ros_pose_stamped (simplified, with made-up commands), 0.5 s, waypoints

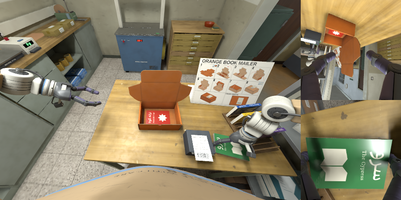R 225 -416 875, -17 -1 -99, 28 96 -6, 126, tips 0 -86 138, 0 79 142. L 400 251 1091, 26 -72 -64, 89 44 -13, 62, tips 0 39 146, 0 -39 147. Base. Head 0 52. Camera 91 0 1465, 62 0 -79, 0 -100 0
right_pose: {position: {x: 0.2248, y: -0.4164, z: 0.8749}, orientation: {x: -0.144, y: -0.986, z: 0.016, w: 0.084}}
right_gripper: {position: 0.1261}
right_thumb: {thumb_x: 0.0000, thumb_y: -0.0857, thumb_z: 0.1381}
right_index: {index_x: 0.0000, index_y: 0.0792, index_z: 0.1417}
left_pose: {position: {x: 0.4000, y: 0.2505, z: 1.0913}, orientation: {x: 0.453, y: 0.785, z: -0.272, w: 0.324}}
left_gripper: {position: 0.0616}
left_thumb: {thumb_x: 0.0000, thumb_y: 0.0394, thumb_z: 0.1464}
left_index: {index_x: 0.0000, index_y: -0.0388, index_z: 0.1467}
base: {forward: 0.0000, left: 0.0000, turn_left: 0.000}
head: {pan: 0.001, tilt: 0.901}

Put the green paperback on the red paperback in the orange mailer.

right_pose: {position: {x: 0.2244, y: -0.4165, z: 0.8712}, orientation: {x: -0.145, y: -0.986, z: 0.016, w: 0.081}}
right_thumb: {thumb_x: 0.0000, thumb_y: -0.0828, thumb_z: 0.1417}
right_index: {index_x: 0.0000, index_y: 0.0846, index_z: 0.1408}
left_pose: {position: {x: 0.4000, y: 0.2504, z: 1.0913}, orientation: {x: 0.453, y: 0.785, z: -0.273, w: 0.324}}
left_gripper: {position: 0.0620}
left_thumb: {thumb_x: 0.0000, thumb_y: 0.0396, thumb_z: 0.1464}
